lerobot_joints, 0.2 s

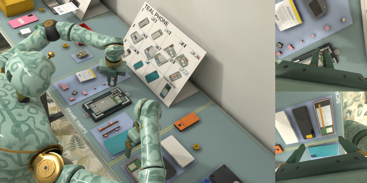R joints 139 65 -95 120 -114 126 -78, 468 -294 101, 0 0 -100, -100 1 0, 110. L joints 124 18 -91 83 -116 115 -103, 592 60 57, -1 -1 -100, 76 -64 0, 14. Torso joints 117. Base. Camera -48 -757 1145, 48 48 -74, 78 -62 10
{"right_j1.pos": 139.2, "right_j2.pos": 65.3, "right_j3.pos": -95.4, "right_j4.pos": 120.1, "right_j5.pos": -114.1, "right_j6.pos": 126.3, "right_j7.pos": -78.0, "right_grip.pos": 100, "left_j1.pos": 124.0, "left_j2.pos": 18.1, "left_j3.pos": -91.1, "left_j4.pos": 83.3, "left_j5.pos": -115.9, "left_j6.pos": 115.1, "left_j7.pos": -102.8, "left_grip.pos": 13, "t1.pos": 117.0, "forward.pos": 0.0, "left.pos": 0.0, "turn_left.pos": 0.0}

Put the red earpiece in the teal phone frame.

{"right_j1.pos": 139.3, "right_j2.pos": 65.3, "right_j3.pos": -95.3, "right_j4.pos": 120.1, "right_j5.pos": -114.1, "right_j6.pos": 126.4, "right_j7.pos": -78.1, "right_grip.pos": 100, "left_j1.pos": 123.9, "left_j2.pos": 15.6, "left_j3.pos": -90.8, "left_j4.pos": 80.9, "left_j5.pos": -116.1, "left_j6.pos": 114.9, "left_j7.pos": -112.5, "left_grip.pos": 11, "t1.pos": 116.5, "forward.pos": 0.1, "left.pos": -0.1, "turn_left.pos": 0.0}
